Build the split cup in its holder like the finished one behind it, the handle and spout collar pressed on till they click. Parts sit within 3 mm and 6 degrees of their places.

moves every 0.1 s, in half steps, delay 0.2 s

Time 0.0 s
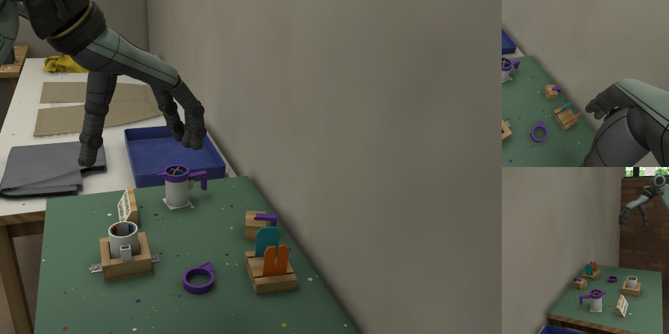C527 R465563390500600500579500562115t519487648i527625649m505626650r484626645e392571349

hold
Rm500498500
Ri497500500m500477498r500488501
Ri495500500m501448482r500451492
Ri493500499m502435455r502429465
Rm502452449r503439437
Rm502478463r503470444
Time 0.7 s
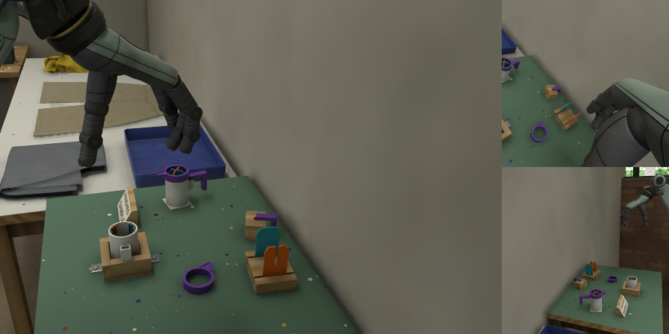C527 R465563390500600500579500562093t519487648i523624649m506574632r483578637e392571349

Rm501495485r501494468
Rm501498492
Rm500500494
R500494500
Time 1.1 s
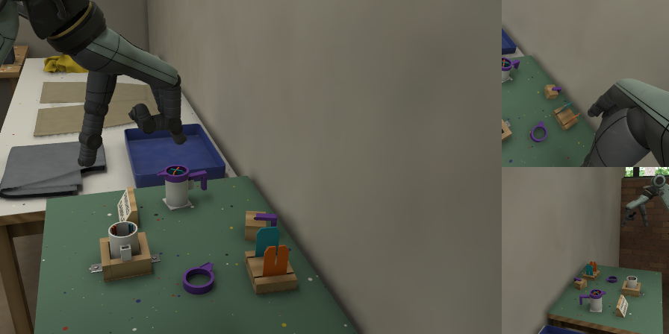C527 R465563390500600500579500562081t520487647i520621650m508552593r486549580e392571349

R500480500e500482500
R500464500e500464500
R498454499e502456501
R498454499e502458501
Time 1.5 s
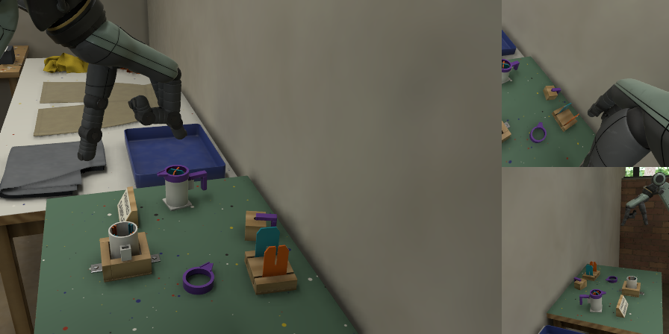C527 R466558391500600500579500562081t520487647i520621650m508553590r486549580e393566350

R500456500e502458501
R500464500e498462499
R500480500e493474497
hold
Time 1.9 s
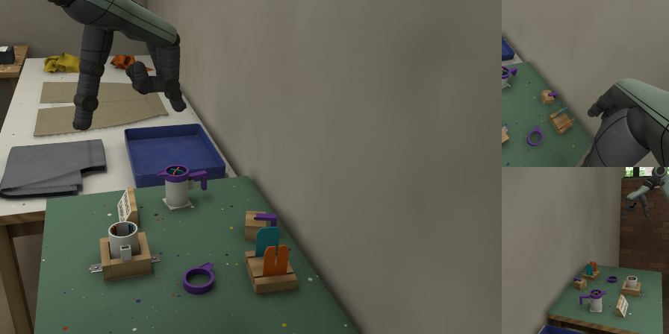C527 R465548390500600500579500562081t520487647i520621650m508553590r486549580e393557350

hold
hold
hold
hold
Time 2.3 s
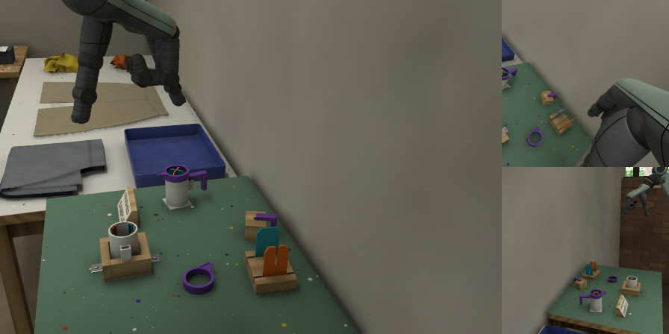C527 R465548390500600500579500562081t520487647i520621650m508553590r486549580e392556349

B503500500
B511500500
B523500500
B534500500
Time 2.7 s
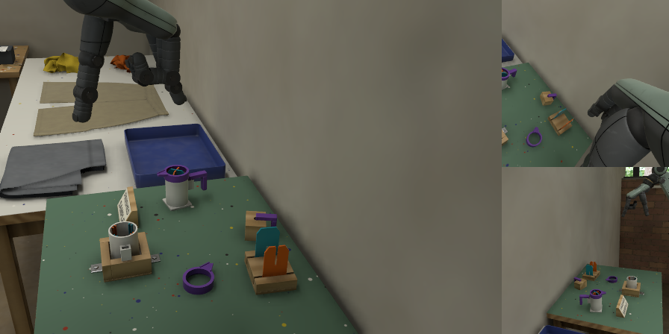C527 R467547392501600500579499562081t520487647i520621650m508553590r486549580e394556351

B543500500
B549500500
B553500499
B554500499
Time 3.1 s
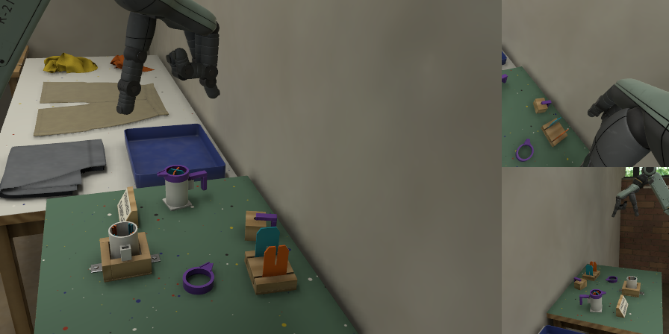C527 R484548405500600500579500562081t520487647i520621650m508553590r486549580e408556362

B553500499
B549500500
B542500500
B532500500
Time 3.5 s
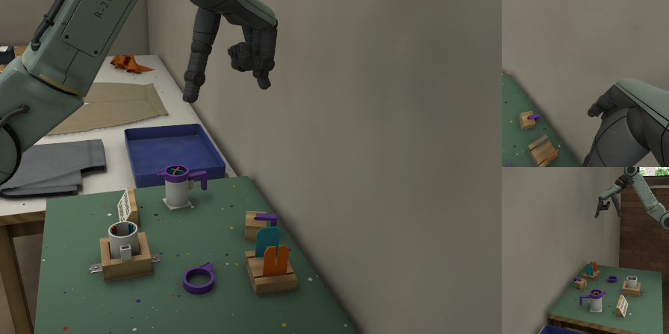C527 R500548417500600500579500562081t520487647i520621650m508553590r486549580e426556376

B521500500
B509500500
hold
hold
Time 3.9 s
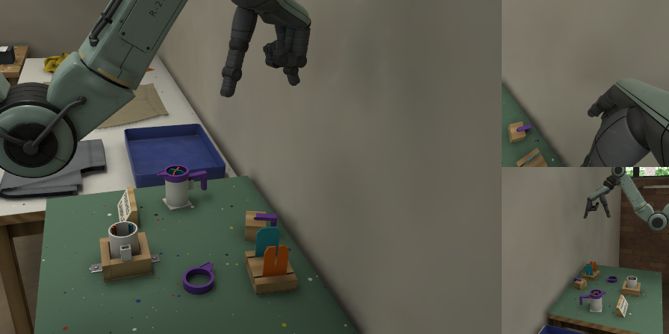C527 R508548424500600500579500562081t520487647i520621650m508553590r486549580e435556382

hold
hold
hold
hold
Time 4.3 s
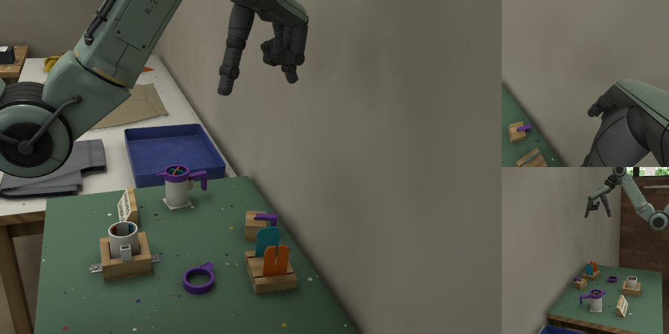C527 R508548423500600500579500562081t520487647i520621650m508553590r486549580e434556382

hold
R502510496501492498500t500501500i499500500
R510524497501484498500t500504501i500496500
R517540496500476496500t500507501i500493500
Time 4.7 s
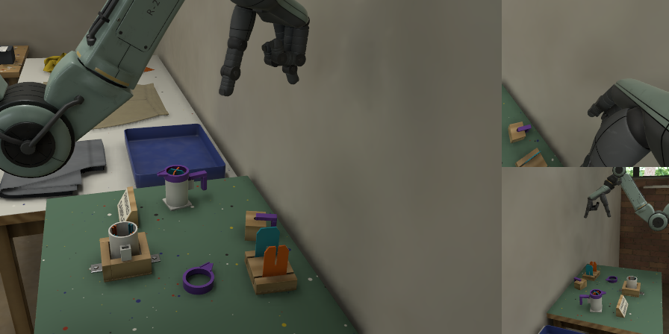C527 R508549423501600500577499564080t520487648i520620650m508553590r486549580e434556382

R520548493500468496500t500510501i500491500
R518554492500464496500t500511501i500491500
R519554491500464494500t500511500i500490500
R520556493502464494500t500511500i500489500
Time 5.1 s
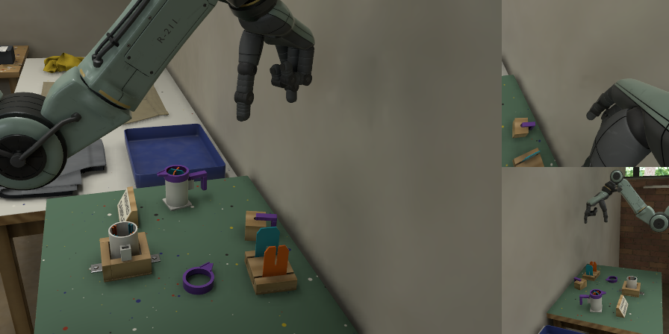C527 R513560421504600500558497582063t520499649i520609650m508553590r486549580e433559377

R520560493502462494500t500510500i500489500
R523564492500462494500t500510500i500489500
R523564492500464494500t500510500i500489500
R520568493501464492500t500509500i500490500
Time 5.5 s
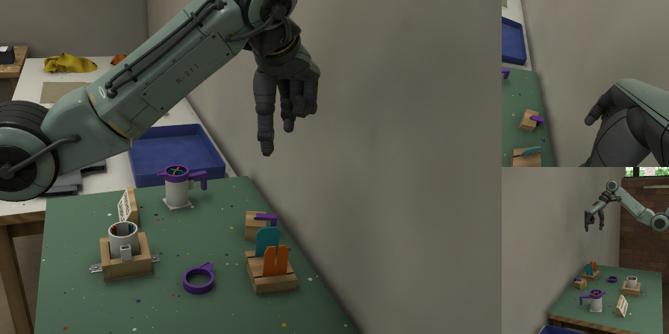C527 R517572420508600502535495594046t520510649i520597650m508553590r486549580e434559373

R521574491501464492500t500509500i500495500
R521584491500464494500t500504500i500499500
R518590492500466494500t500509499i501488498m500500499r500500498
R516594493500472496500t500500499i500498500m500499500r500500499
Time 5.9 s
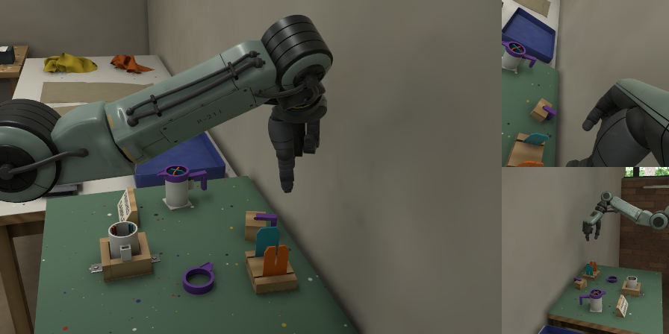C527 R522592418512599506504494600031t520521649i520589650m508553590r486549580e437556370

R513590495500478496500t500502500m500500501
R505572498500488496500t500501500m500500501r500500501
R500550500501496498500i499502500
R500526500
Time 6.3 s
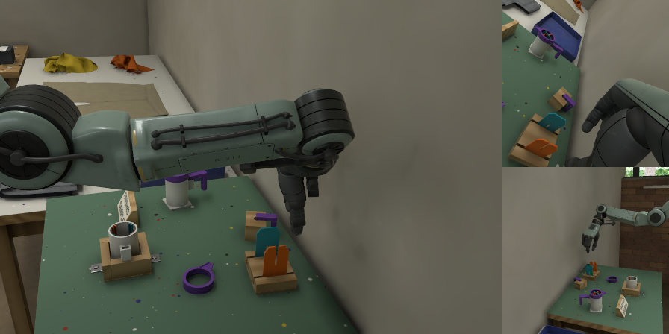C527 R525610418513599508490494599026t520524649i520586650m508552590r486549580e441552370

hold
hold
hold
R490512503t500501500i500498500
R482526506t500504500i501495500
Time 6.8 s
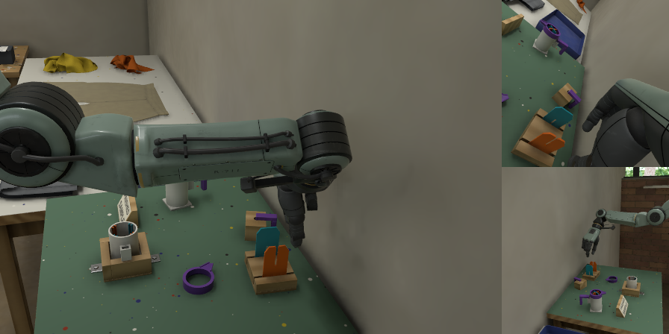C527 R525612417513599508490494599026t520525648i520587650m508552590r486549580e441552370

R480538507
R485540505t499504500i500495500
R492538503t500504500i500495500
R497530501
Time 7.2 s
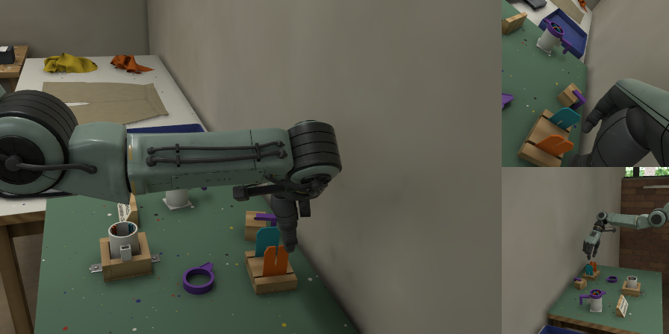C527 R522618419513599508490494599020t520528648i521582650m508552590r486549580e438555370

R500516500t500504500
Rt500499500
Rt500506499i501492498m500500498r500500498
Rt499500500i499500500m500500499r501500500
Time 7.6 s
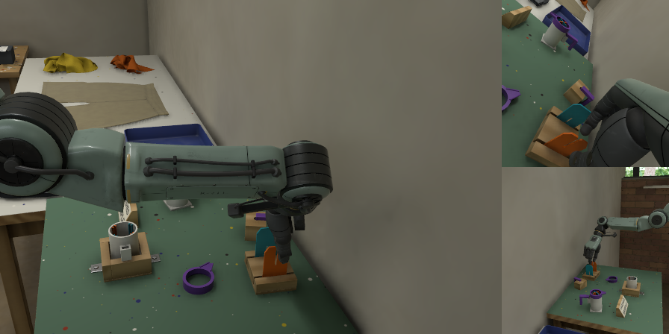C527 R521624419513599508490494599014t520532648i521578650m508552590r486549580e438555370

Rt500504500i500499500m500501500
Rt500502501i500499501m500500501r500500501
Rt500504500i500496500
Rt500504500
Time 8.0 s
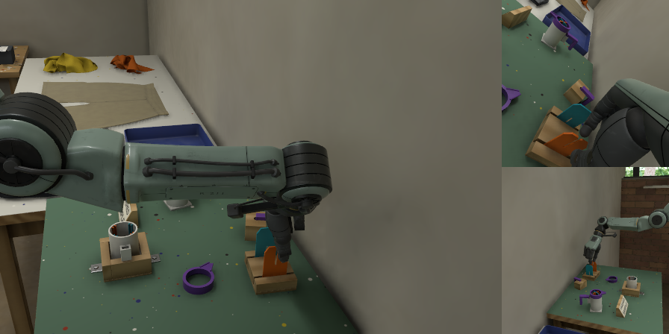C527 R521624419513599508490494599011t519534648i521576650m508553589r487549580e438555370

Rt500505500i501495500
hold
Rt500504500i501496500
Rt499504500i500495500
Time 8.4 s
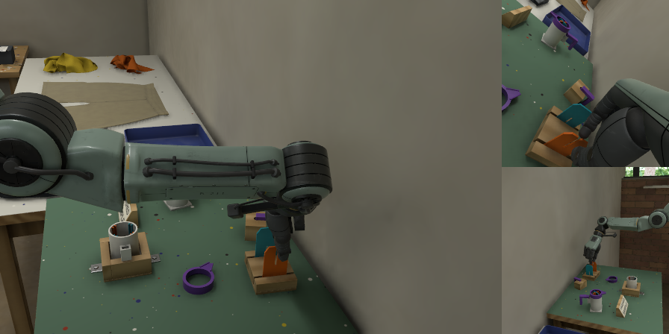C527 R521624419513599508490494599003t520539649i521571650m508552590r487549580e438555370

Rt500504500
Rt500504500i500495500
Rt500505500i500495500
Rt500505500
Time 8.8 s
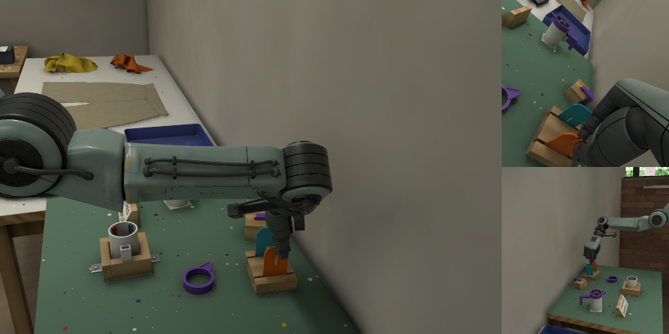C527 R521624419513599508490494599000t519544649i522566650m508552590r487549580e438555370

Rt500506498i501494498m500500499r500500499
Rt502515494i503484493m500500497r500500497
Rt503523490i505476489m500500496r500500496
Rt503524490i505476489m500500496
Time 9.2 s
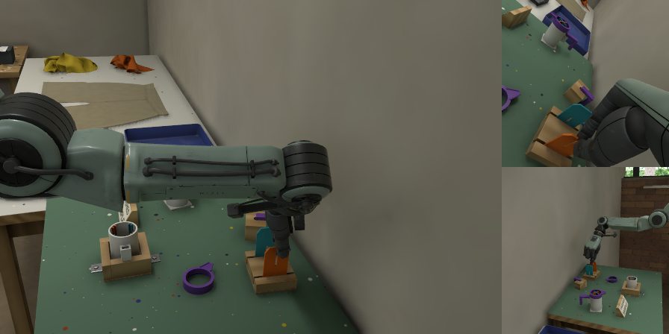C527 R521624419513599508490494599000t519546649i522564651m508552589r487549579e438555370

R501496498t503524490i505476489m500500496r500500497
R501480498m500500496r500500497
R500462500m500500496r500500497
R497450501m500500496r500501497
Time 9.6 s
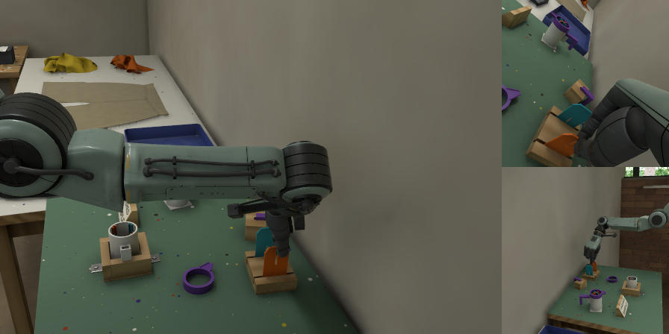C527 R521623419513599508490494599000t519547648i522563650m508553584r487549575e438556370

R496442500m500500496r500501497
R491438501500502500500
R484440502500506500500m500501497r500501497
R470442505500508500500
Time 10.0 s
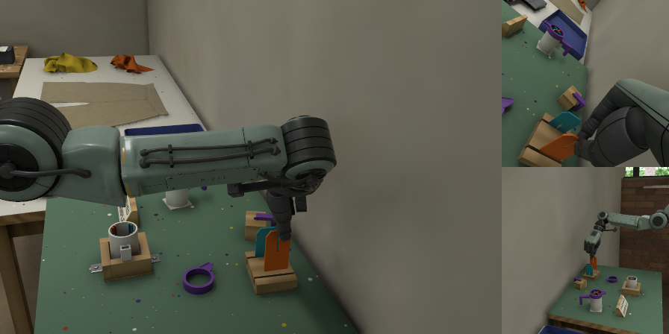C527 R520611419514599508490494599000t519548648i522563650m508553579r487550571e436558370

R458444507500512500500
R447454508501516503500m500501499r500501498
R438464509501518503500
R426478511500520500500
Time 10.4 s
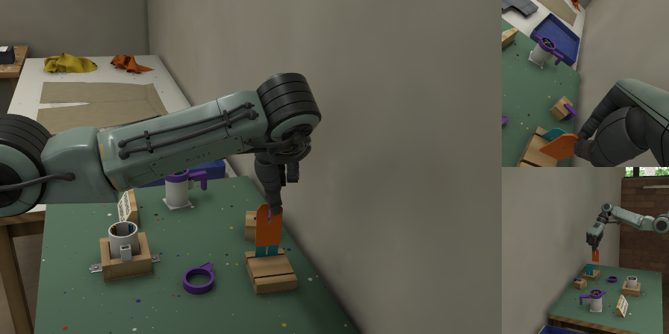C527 R511597420515599507500493600000t519548648i522563650m508554577r486551568e427566370

R417488511502524501500
R410498513502526501500
R403506514502528501500
R399512515502528501500
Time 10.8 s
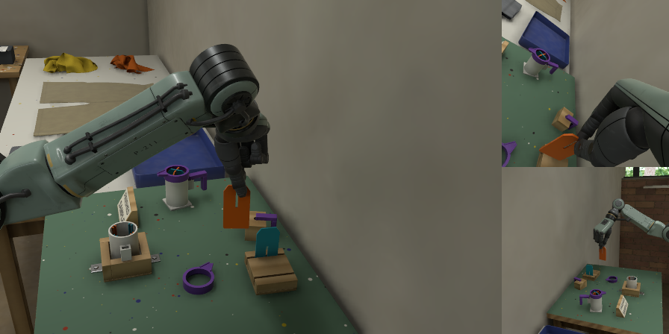C527 R494594422516599505518492598000t519548648i522563650m508554576r486551567e410577369

R397514514502530501500
R397514514502530501500
R397514514500530500500
R401516514500528500500
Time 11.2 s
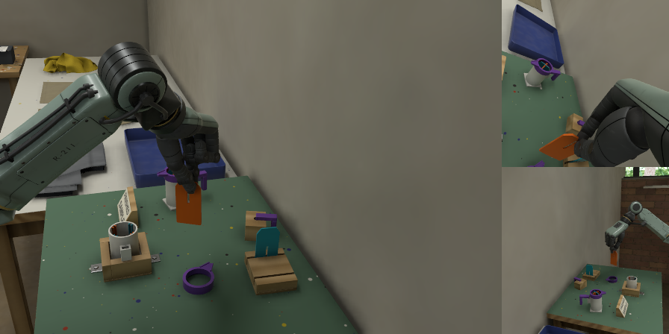C527 R474596425517598503537491592000t519548648i522563650m508554576r486551567e385587366

R409516512502526501500
R427518509502520501500
R452520506502514501500
R477514504
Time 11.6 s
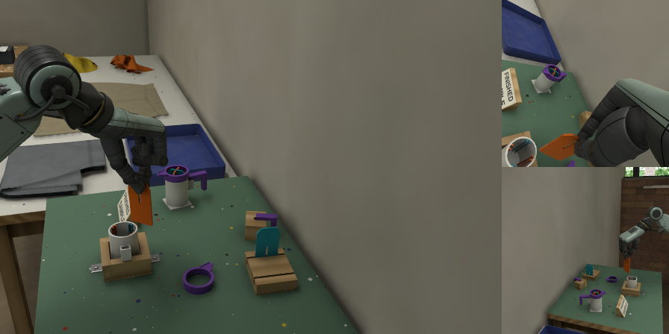C527 R452599428518598500556490582000t519548648i522563650m508554576r486551567e366589359

R493506501499502502500
hold
hold
R500500500
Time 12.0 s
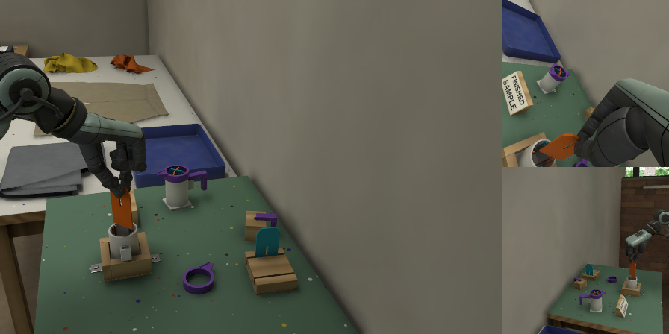C527 R448601428517599499560490579000t519548648i522563650m508554576r486551567e363590357

R499502502500498500500
R500506504500496500500
R500508506499494502500
R500508506499494502500
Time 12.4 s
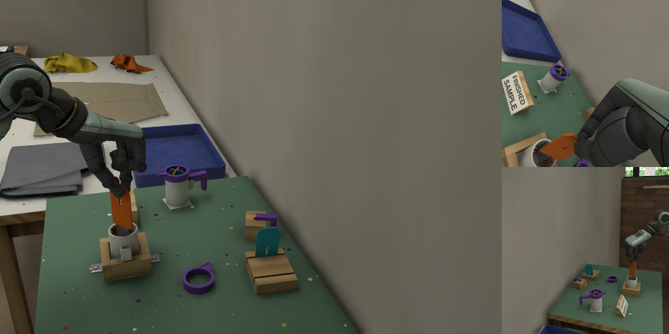C527 R447602428517599499559490580000t519548648i522563650m508554576r486551567e363590357

R500510506
R498508504502498501500
R498506499t505523490
R499504497500500500500
